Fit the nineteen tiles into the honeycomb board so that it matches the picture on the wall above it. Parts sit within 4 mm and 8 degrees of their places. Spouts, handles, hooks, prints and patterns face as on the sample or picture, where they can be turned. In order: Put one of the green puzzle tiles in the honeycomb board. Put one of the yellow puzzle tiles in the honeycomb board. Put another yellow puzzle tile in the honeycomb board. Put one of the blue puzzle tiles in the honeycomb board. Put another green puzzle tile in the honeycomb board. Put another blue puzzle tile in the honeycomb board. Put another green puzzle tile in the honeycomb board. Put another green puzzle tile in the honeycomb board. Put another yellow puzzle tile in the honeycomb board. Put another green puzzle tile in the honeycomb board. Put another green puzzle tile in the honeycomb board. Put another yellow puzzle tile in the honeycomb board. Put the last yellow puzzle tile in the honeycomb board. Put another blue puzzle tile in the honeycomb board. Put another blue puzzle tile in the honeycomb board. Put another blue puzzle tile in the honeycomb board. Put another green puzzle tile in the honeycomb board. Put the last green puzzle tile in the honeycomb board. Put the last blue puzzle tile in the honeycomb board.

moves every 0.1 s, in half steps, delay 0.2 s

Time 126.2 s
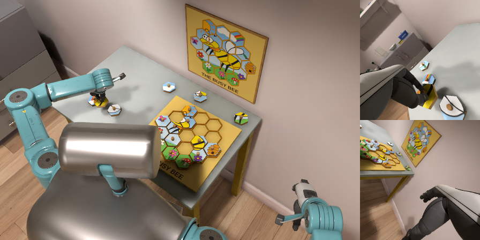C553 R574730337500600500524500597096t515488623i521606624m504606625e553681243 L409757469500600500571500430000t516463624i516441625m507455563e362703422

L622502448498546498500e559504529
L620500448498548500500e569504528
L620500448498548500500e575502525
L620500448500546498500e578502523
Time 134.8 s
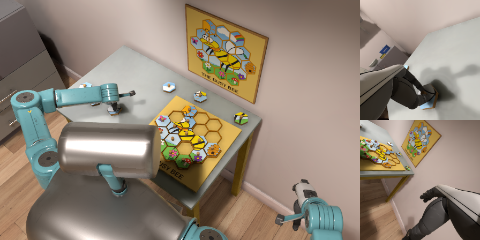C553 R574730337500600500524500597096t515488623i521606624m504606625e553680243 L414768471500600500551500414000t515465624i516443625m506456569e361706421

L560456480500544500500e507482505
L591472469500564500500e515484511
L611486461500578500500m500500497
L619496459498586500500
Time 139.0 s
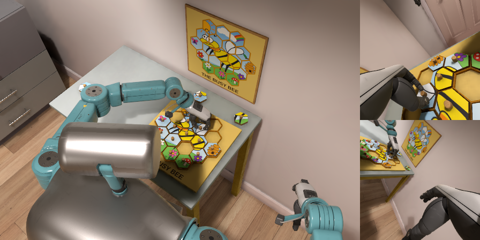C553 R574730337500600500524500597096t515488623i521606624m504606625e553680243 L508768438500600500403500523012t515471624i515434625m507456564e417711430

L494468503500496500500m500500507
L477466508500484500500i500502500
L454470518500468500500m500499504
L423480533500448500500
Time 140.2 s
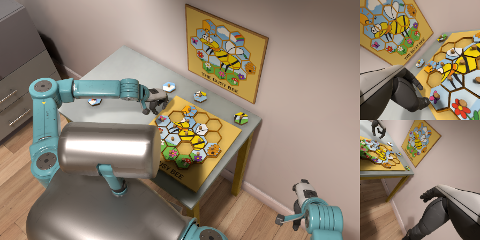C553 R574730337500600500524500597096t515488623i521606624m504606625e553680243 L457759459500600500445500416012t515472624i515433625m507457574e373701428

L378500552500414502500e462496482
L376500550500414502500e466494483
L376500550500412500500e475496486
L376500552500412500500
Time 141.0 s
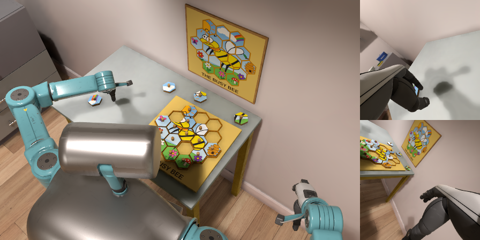C553 R574730337500600500524500597096t515488623i521606624m504606625e553681243 L408759479500600500557500418012t515472624i515433625m507457574e360702421

L417524534500440500500
L450520521500462500500
L475518510500482502500
L492510505
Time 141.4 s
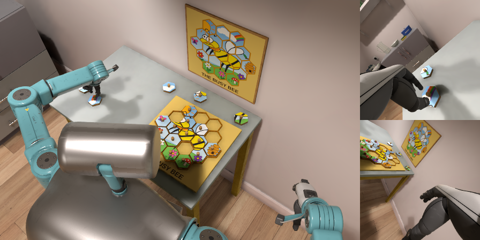C553 R574730337500600500524500597096t515488623i521606624m504606625e553680243 L390763486500600500587500451012t515472624i515433625m507457574e361703422

L500506500
L502502500500500500500
hold
hold
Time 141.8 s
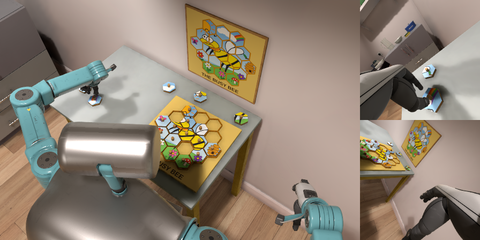C553 R574730337500600500524500597096t515488623i521606624m504606625e553680243 L389764487499600500588501452012t515472624i515433625m507457574e362703422

hold
hold
hold
L502500500
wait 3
L500510498
L498520498t501498500i500502500
L498526500
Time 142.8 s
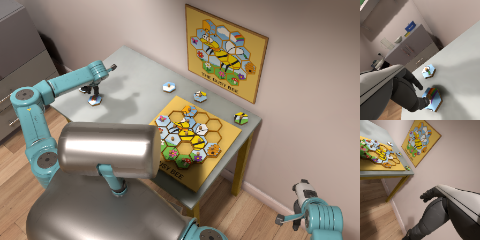C553 R574730337500600500524500597096t515488623i521606624m504606625e553680243 L390764487499600500588501452012t515472624i515433625m507457574e362704422

L498526500500500498500t501494499i501506499m500500498
L500522500t500499500i500501500m500499500
L500516500t500496499i500504499m500500499
L500508500t500500501i500500501m499500501
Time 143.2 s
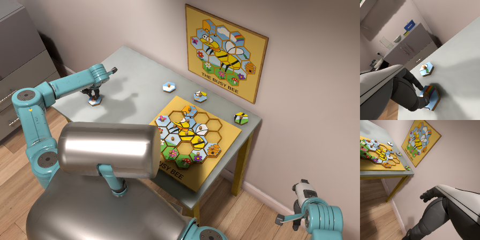C553 R574730337500600500524500597096t515488623i521606624m504606625e553680243 L389770487500600500588500452007t516468624i516437625m507457573e362705422

Lt500497501i500503501
Li500503501
Lt500495500i501506500
Lt500494500i501507500
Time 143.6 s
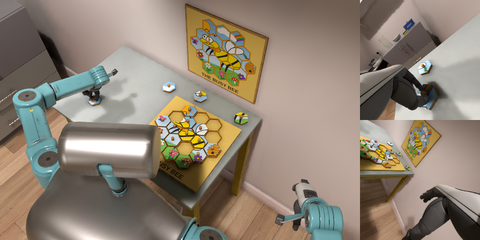C553 R574730337500600500524500597096t515488623i521606624m504606625e553680243 L389771487500600500588500452004t515467625i516438626m506457574e363706422

Lt500498499i500503499
Lt500494498i500506498m500500499
Lt501490496i502510496m501500497
Lt501488496i502511496
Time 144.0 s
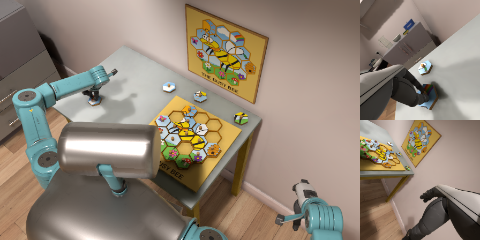C553 R574730337500600500524500597096t515488623i521606624m504606625e553680243 L389771487500600500588500452001t515465625i516442626m506457574e363706422

L500498500m500500497
L500490500m500500497
L500478500m500500497
L504462500
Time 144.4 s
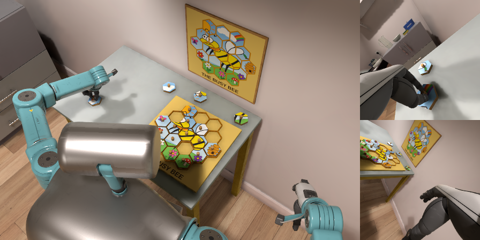C553 R574730337500600500524500597096t515488623i521606624m504606625e553680243 L389771486500600500588500452000t516464624i516442626m506457571e362706422

L512452497498504500500m500500497
L535450489500512500500
L560456480500518500500e509482507
L588472474500526500500m500500497e526486516
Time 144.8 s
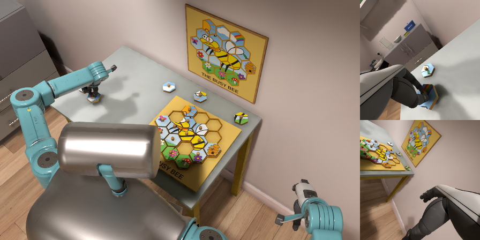C553 R574730337500600500524500597096t515488623i521606624m504606625e553680243 L393761486500600500586500448000t516464624i516442626m507456567e362703422

L609486468498534500500e534494519
L619494463500538500500e544498522
L621500460500538500500m500499498e550500523
L621500462500538500500e556500523
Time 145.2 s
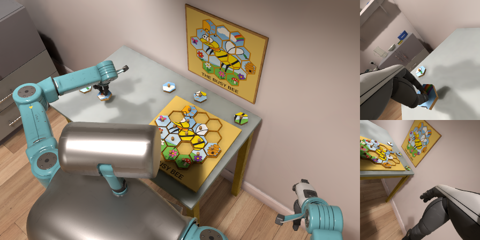C553 R574730337500600500524500597096t515488623i521606624m504606625e553681243 L411757480500600500574500433000t516464624i516442626m507456564e368701426

L621502462498538500500e562502522
L623500462498538500500e566502520
L623500462500538500500e572500517
L621500462500538498500e572500513
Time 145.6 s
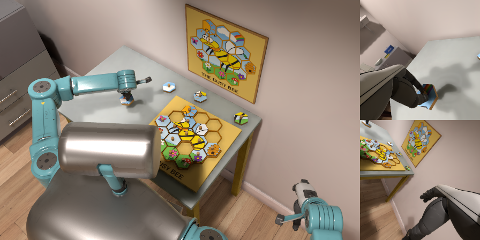C553 R574730337500600500524500597096t515488623i521606624m504606625e553680243 L436757472499600500553500415000t516464624i516442626m507455563e382701431

L619500463500538498500e575500511
L621500462500538500500e579500507
L621500462500540500500e585500502
L621500462500540498500e582502496
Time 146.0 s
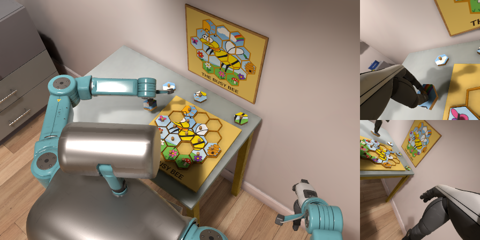C553 R574730337500600500524500597096t515488623i521606624m504606625e553681243 L465758463499600500524500403000t516464624i516442626m507455563e399701433

L621500460500538498500e583502490
L621500460500538498500e585502486
L621500462500538500500e584502480
L619504463500538500500e586506474
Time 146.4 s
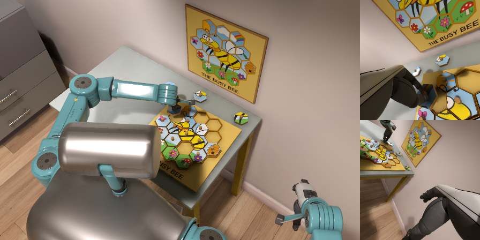C553 R574730337500600500524500597096t515488623i521606624m504606625e553680243 L491757454500600500495500400000t516464624i516442626m507455563e417701431

L617506463500536498500e581506468
L601508468500532498500
L582510474500526498500
L551510485500516498500
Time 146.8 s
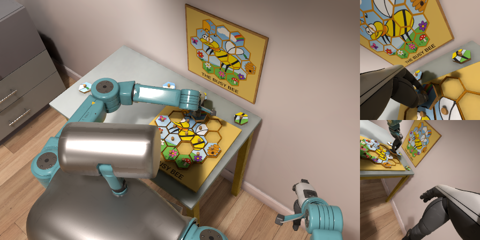C553 R574730337500600500524500597096t515488623i521606624m504606625e553680243 L515758447499600500469499405000t516464624i516442626m507455563e435703425

L524508494502508498500
L506504499
hold
L500502500
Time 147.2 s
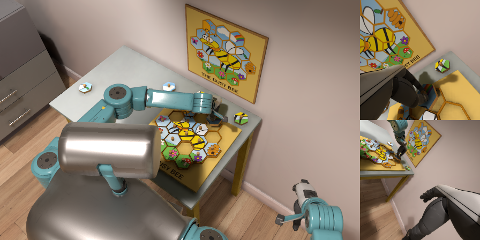C553 R574730337500600500524500597096t515488623i521606624m504606625e553680243 L522760445500600500462500408000t516464624i516442626m507455563e440704422

hold
L500500500
hold
hold
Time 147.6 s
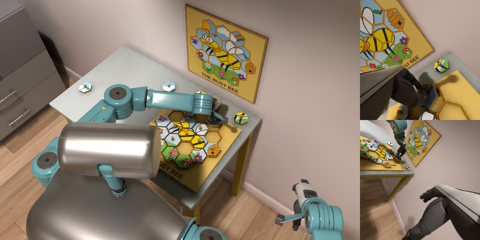C553 R574730337500600500524500597096t515488623i521606624m504606625e553680243 L523760445500600500462500408000t516464624i516442626m507455563e440705422

L498508500500502500500
L496518498
L496524498
L498524498
L500522500
L500518500
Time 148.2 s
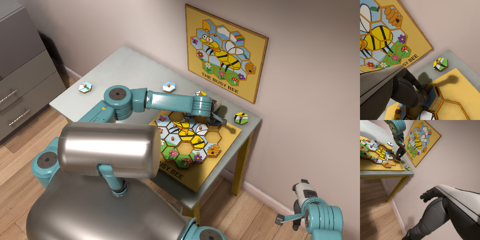C553 R574730337500600500524500597096t515488623i521606624m504606625e553680243 L522765444500600500461500408000t516464624i516442626m507455563e439707422

L500512500
L500506500t501492497i501508497
Lt500497499i500503499
L500502500t500501500i500499500
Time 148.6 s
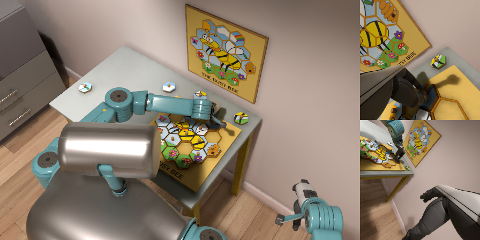C553 R574730337500600500524500597096t515488623i521606624m504606625e553680243 L522767444500600500461500408000t516464624i516442626m507455563e439709422

Lt500501500i500499500
L500500500t500502500i500498500
Lt500502500i500498500
Lt500504500i499495500m500500502
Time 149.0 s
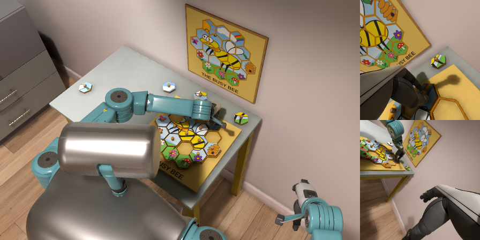C553 R574730337500600500524500597096t515488623i521606624m504606625e553680243 L522768444500600500461500408004t515466624i516440626m507455563e439709422

hold
Lm500501507
Li500499500m500501504
Lt500502500i500499500m500502505
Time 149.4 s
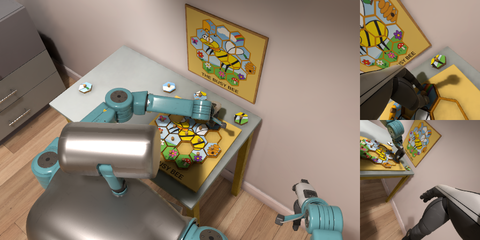C553 R574730337500600500524500597096t515488623i521606624m504606625e553680243 L522768444500600500461500408009t515470624i515436626m507456567e439709422

L500492500t500503500i500498500m500501504
L500484500
L500476500e498480504
L494470503m500499502
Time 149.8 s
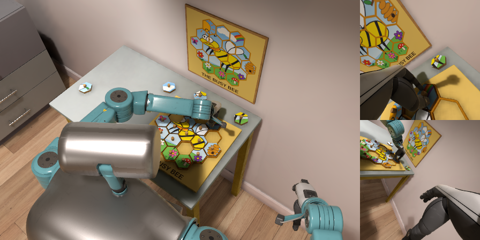C553 R574730337500600500524500597096t515488623i521606624m504606625e553680243 L522766444500600500461500408012t515472624i515434626m507458572e439708422

L477468510500496500500
L454470520498492500500
L423480533498486500500m499499501
L396490544500480500500e413488536
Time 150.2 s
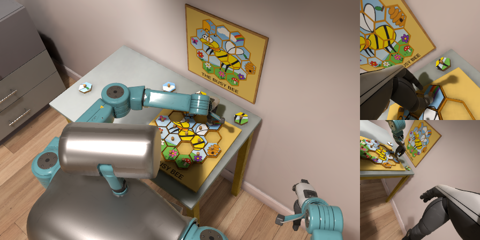C553 R574730337500600500524500597096t515488623i521606624m504606625e553681243 L515759447500600500465500406013t515473624i515433626m507457573e434704425

L380498552500478500500e401490534
L377500554500478502500e398494526
L375500554500478502500e399496518
L375500554500476502500e400496509
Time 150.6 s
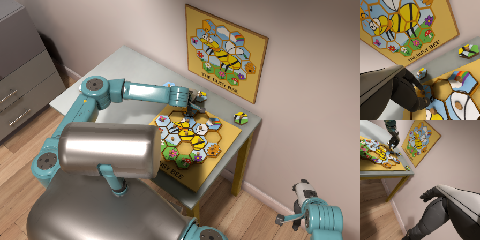C553 R574730337500600500524500597096t515488623i521606624m504606625e553681243 L493758457500600500478500402013t515473624i515433626m506456574e414702432

L376500552498476500500e400496502
L376500552498476500500e403498495
L377500554500476502500e409498491
L377500554500478502500e410498484
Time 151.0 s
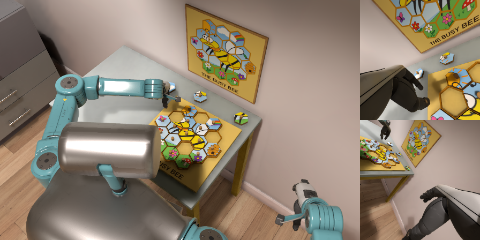C553 R574730337500600500524500597096t515488623i521606624m504606625e553680243 L464758469500600500497500400013t515473624i515433626m506456574e393701432

L376500552500478500500e416496480
L374500552500476500500e421496475
L375500554500476502500e431498474
L377502554500476502500e435500472
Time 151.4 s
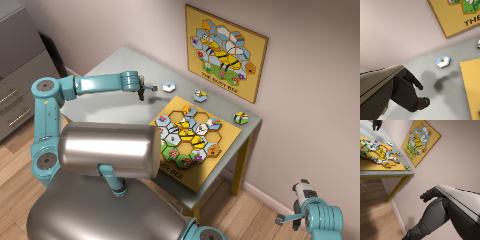C553 R574730337500600500524500597096t515488623i521606624m504606625e553680243 L437758481500600500514500401013t515473624i515433626m506456574e375701428

L377500554500478500500e443500473
L375500554500478500500e451500474
L374500552500476500500e460500476
L376502552500476500500e468500479
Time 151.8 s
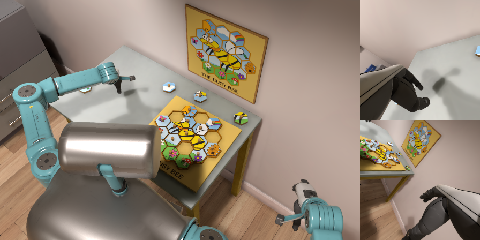C553 R574730337500600500524500597096t515488623i521606624m504606625e553681243 L411758492500600500531500405013t515473624i515433626m506456574e362701423

L376506552500476502500
L380512552500478502500
L396518546502480500500
L415522536502484500500
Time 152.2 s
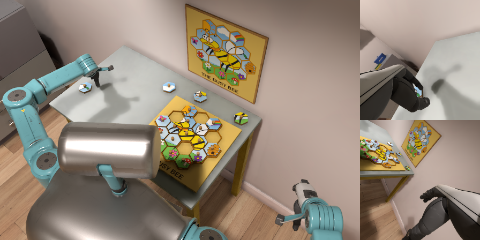C553 R574730337500600500524500597096t515488623i521606624m504606625e553680243 L388760502500600499544499410013t515473624i515433626m506456574e358701419

L448520523502490502500
L477516510
L494510503
L498506500500500500500
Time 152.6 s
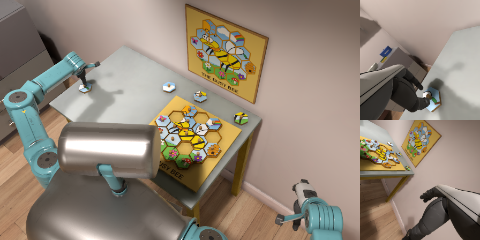C553 R574730337500600500524500597096t515488623i521606624m504606625e553680243 L375764507500600500551500414013t515473624i515433626m506456574e358703420

L500502500
hold
hold
L500510500
L500520500t500497500i500503500
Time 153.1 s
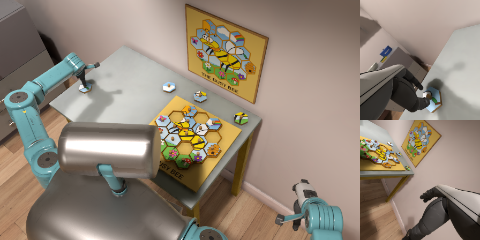C553 R574730337500600500524500597096t515488623i521606624m504606625e553680243 L375765507500600500551500414013t515473624i515433626m506456574e358704420

L500524500t500496499i500506499
L500524500t500498500i500503500
L498522498
L498516500t500499500i500503500
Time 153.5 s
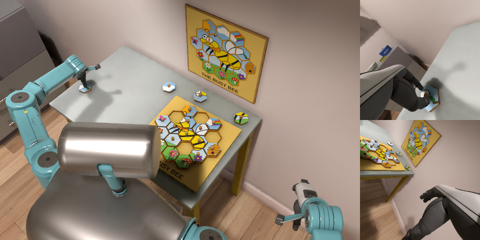C553 R574730337500600500524500597096t515488623i521606624m504606625e553680243 L375769507500600500551500414008t515470624i515437625m506456574e359705420

L500508500t500496500i501506500
Li501506500
Lt500496500i501506500
Lt500496500i501507500
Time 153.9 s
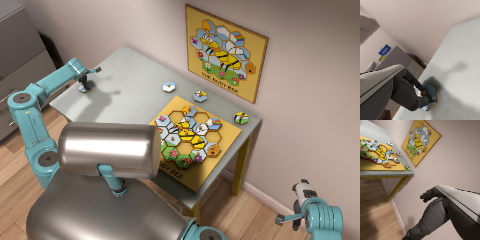C553 R574730337500600500524500597096t515488623i521606624m504606625e553680243 L375771507500600500551500414005t515468624i516441626m506456574e359706420

Lt500498500i500504499
Lt500494498i501507497m500500499
Lt501490497i502510495m500500497
L500500500t501488496
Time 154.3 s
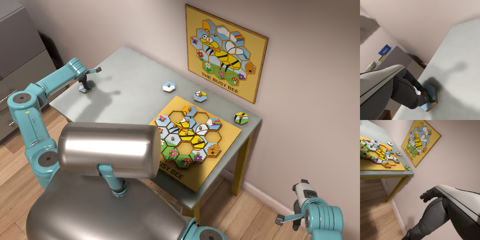C553 R574730337500600500524500597096t515488623i521606624m504606625e553680243 L375771507500600500551500414002t515467625i516444627m506456574e359706420

L500490500m500500497
L500478500i501509496m501500497
L502462500t502491497m501500497e494480497
L510452495t501495499i500507498m500500497
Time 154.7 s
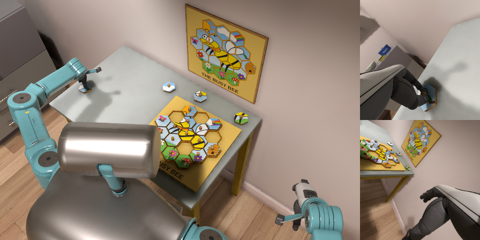C553 R574730337500600500524500597096t515488623i521606624m504606625e553680243 L375770507500600500551500414001t515466624i517444626m506456570e358705420

L535450483500504500500t501497499i500504498m500500497
L561456468500508500500m500500497
L588470453500512500500i501504499m500500499
L609486443500514500500t501495499i501505499
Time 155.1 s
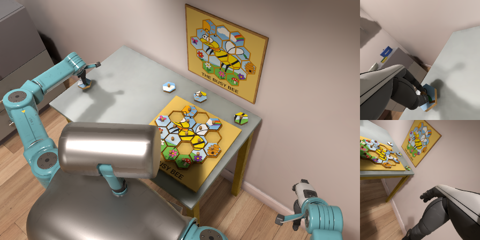C553 R574730337500600500524500597096t515488623i521606624m504606625e553680243 L380760504500600500550500413002t515467624i516444625m506456567e357701419

L619496436498514500500t501494499i501506499
L621498436498514500500t501493498i501507497m500500499e526494518
L621500436500514500500t501492498i501508497m500500498e538492524
L623500436500516500500i501509497
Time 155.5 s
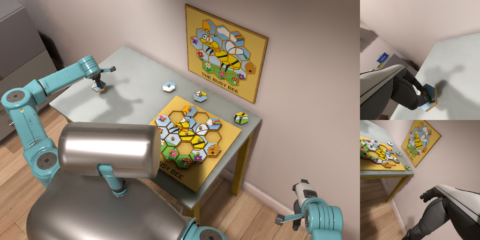C553 R574730337500600500524500597096t515488623i521606624m504606625e553681243 L406757491500600500540500408002t515466624i516444626m506456566e359701421

L622500434498516498500m500499498
L620502434498514498500t502491497
L621502436498514500500e573498531
L621500436498516500500e581496528
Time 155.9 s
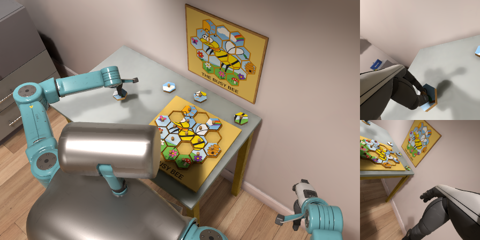C553 R574730337500600500524500597096t515488623i521606624m504606625e553680243 L432757477500600500530500404002t515466624i516444625m507455563e370701427

L621498436500516500500e591498526
L621500436500516500500m500500499e594502519
L621502436500516498500i502510496e602504514
L623500436498514498500e605504506
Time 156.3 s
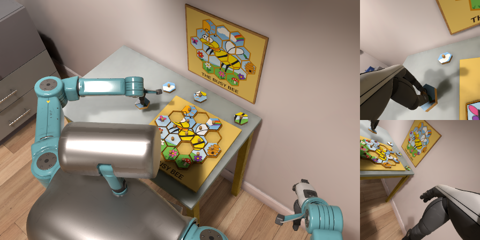C553 R574730337500600500524500597096t515488623i521606624m504606625e553680243 L457757463499600500518500402002t516466624i516444626m507455563e389701432

L621500436498514500500e610504500
L621498436500516500500e611504489
L621500436500516500500e611506481
L621500436500516498500e610504471
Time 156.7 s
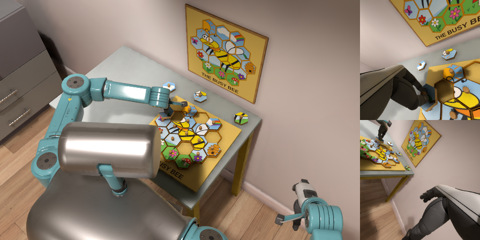C553 R574730337500600500524500597096t515488623i521606624m504606625e553681243 L480758451499600500509500400002t516466624i517444625m507455563e412702432

L621504436500516498500e607506464
L617506437502514498500e606506454
L601508444500512498500
L582510456500510498500
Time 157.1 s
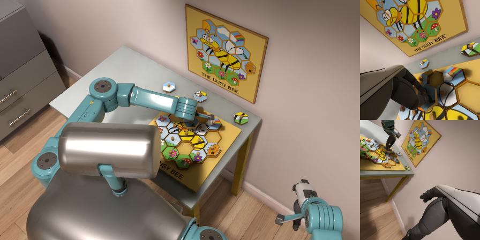C553 R574730337500600500524500597096t515488623i521606624m504606625e553681243 L508758436500600500497500400002t516466624i517444625m507455563e436703424

L550510473500508500500
L525508488
L508504497
hold
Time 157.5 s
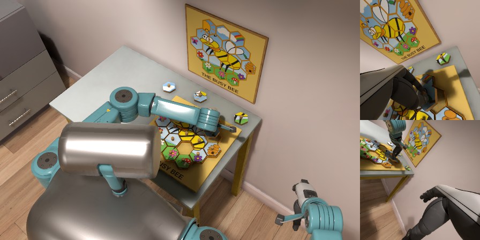C553 R574730337500600500524500597096t515488623i521606624m504606625e553681243 L520760430499600500491499400002t516466624i517444625m507455562e446705417

hold
hold
L500510500502498500500
L498520500502496500500
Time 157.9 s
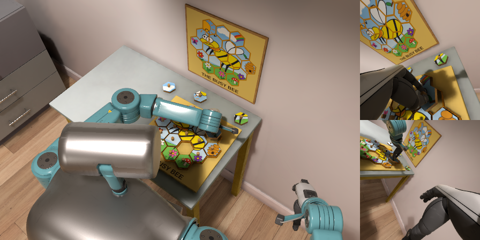C553 R574730337500600500524500597096t515488623i521606624m504606625e553681243 L521760430500600500491500400002t516466624i517444625m507455562e446705417

L498526500e500526496
L500524500500498500500e500528496
L500520500
L500516500
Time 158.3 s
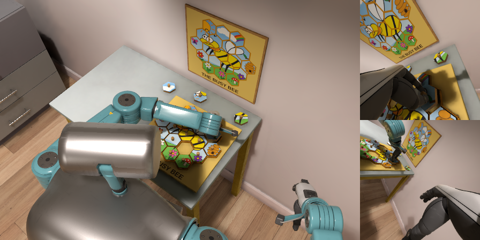C553 R574730337500600500524500597096t515488623i521606624m504606625e553680243 L520766430500600500493500400002t516466624i517444625m507455562e447709417

L500512500
L500508500t501492498i501507498
Lt500497499i500502499
Lt500501500i500499500
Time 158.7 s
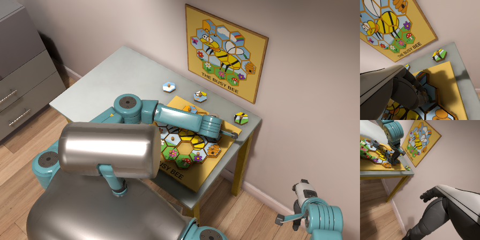C553 R574730337500600500524500597096t515488623i521606624m504606625e553681243 L520768430500600500493500400002t516466624i517444625m507455562e447711416

Lt500501500i500499500
Lt500502500i500498500
Lt500502500i500498500
Lt500503500i499497500
Lt500502500i499495500m500500502
Lt500500501m500503504
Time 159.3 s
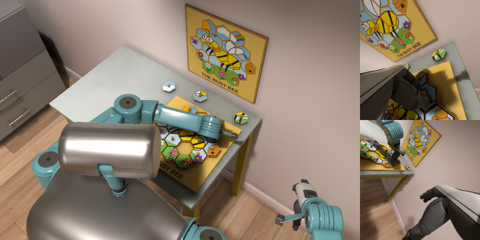C553 R574730337500600500524500597096t515488623i521606624m504606625e553681243 L520768430500600500493500400007t515470624i516441625m507455562e447711416

Lt500499500m500501505
Lt500502500i500496500m500501508
L500494500
L500484500m500500505
